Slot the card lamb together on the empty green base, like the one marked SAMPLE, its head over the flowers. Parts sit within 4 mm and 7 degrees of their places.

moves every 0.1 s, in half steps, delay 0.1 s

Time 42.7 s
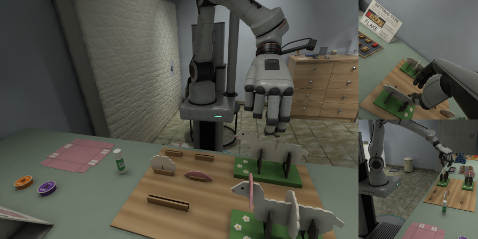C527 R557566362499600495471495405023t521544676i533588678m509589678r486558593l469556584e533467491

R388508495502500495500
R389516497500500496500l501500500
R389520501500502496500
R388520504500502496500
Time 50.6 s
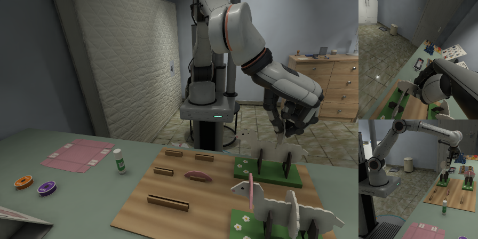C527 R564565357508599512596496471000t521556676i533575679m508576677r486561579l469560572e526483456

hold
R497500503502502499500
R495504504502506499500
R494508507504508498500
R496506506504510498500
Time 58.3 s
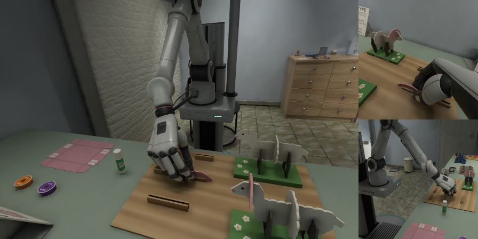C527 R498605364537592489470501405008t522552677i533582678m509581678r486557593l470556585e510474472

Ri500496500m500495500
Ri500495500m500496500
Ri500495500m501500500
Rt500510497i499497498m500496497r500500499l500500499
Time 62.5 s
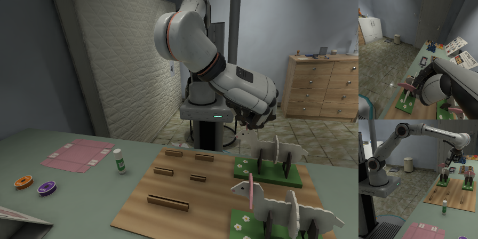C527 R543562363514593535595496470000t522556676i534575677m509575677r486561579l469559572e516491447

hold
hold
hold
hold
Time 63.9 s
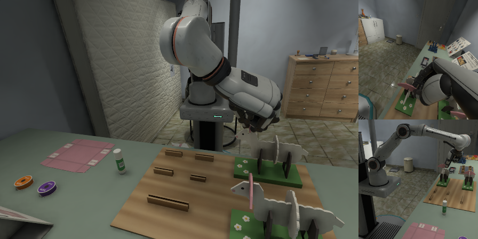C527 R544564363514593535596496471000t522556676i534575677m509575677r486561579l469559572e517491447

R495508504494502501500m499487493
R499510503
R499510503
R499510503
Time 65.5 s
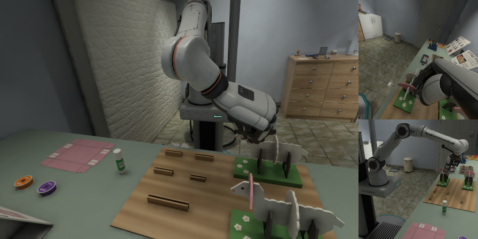C527 R544573363515594532595495470000t522556676i534575677m509575677r486561579l469559572e517491447

hold
Rt501514495i498493497m499492496
R499496503t500502499i500499499m500499499
Rt500499500i500501500m500501500
Rt500499500i500501500m500502500
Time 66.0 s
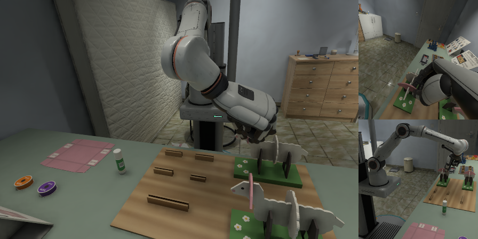C527 R544573363515594532595495470000t522554676i534576677m509576677r486561579l469559572e517490448

Rt500499500i500502500m500502500
Rt500498500i500503500m500502500
Rt500492500i500508500m500509500r500498503l501498503
R499492503t500491500i500509501m500510500r500498505l500499505
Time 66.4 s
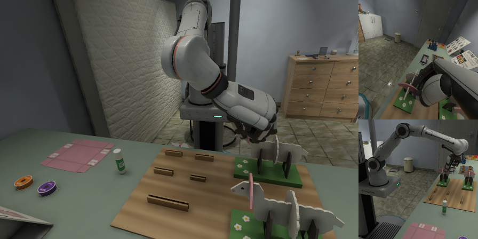C527 R544573363515594532595495470006t521552676i534579677m509579678r486561579l469559572e517490448

R497478503498500501500t500494500i500508501m500508500r500496507l501496506
R489458509495500502500t500498501r500498508l501498507
R466436522489500505500r500500506l501499506
R447422534484500507500t500496500i500505500m500505500r500501505
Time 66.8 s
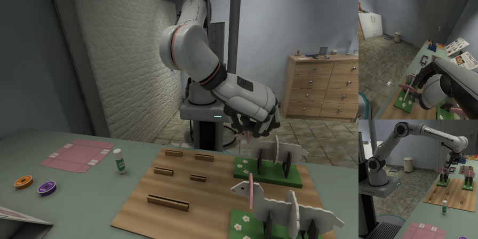C527 R542567364513595529595496470023t521544677i534588678m509588678r486557589l469555581e517488450

R434420543480502509500t500490500i500510500m500510500r500500503l501500502
R433434541483500510500t500485500i500515500m500515500r500500502l501500502
R439454536486500508500t500483500i500516500m500516500r500499502
R455476527492500506500t500483500i500517500m500517500l500500501
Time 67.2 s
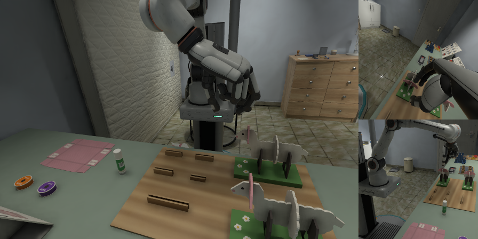C527 R528552371507599515595497470048t521532677i534601678m509601678r486558593l470555584e515477465

R471496519t500483500i500517500m500517500
R487506510t500483500i500517500m500517500
R495506504t500483500i500517500m500517500
Rt500483500i500516500m500517500
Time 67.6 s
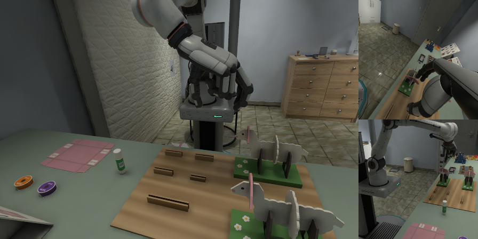C527 R522551374506599512595498470093t521510677i534624678m509624678r486557594l470555585e515475470

R499498503t500483500i500515500m500517500
Rt500483498i499512500m500517500
Ri499507500
Ri500506499
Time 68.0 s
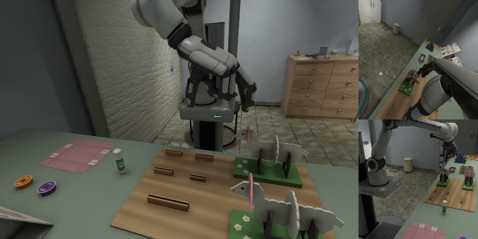C527 R522551374506599513595498470136t521488676i533644678m509646678r486557594l470555585e515475470

hold
hold
hold
hold
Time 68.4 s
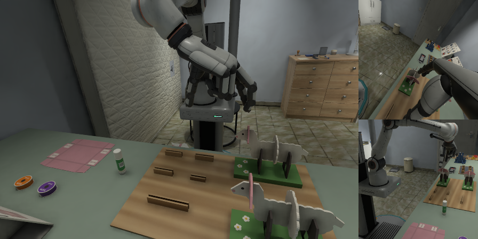C527 R522551374505599513595499470136t521485675i534648677m509649678r486557594l470555585e515475469

hold
hold
hold
hold
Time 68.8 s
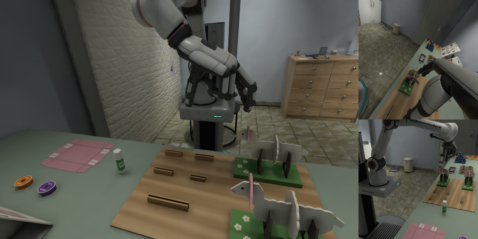C527 R522551374506599513595499470136t521485675i534648677m509649678r486557594l470555585e515475469

hold
hold
hold
hold
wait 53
done
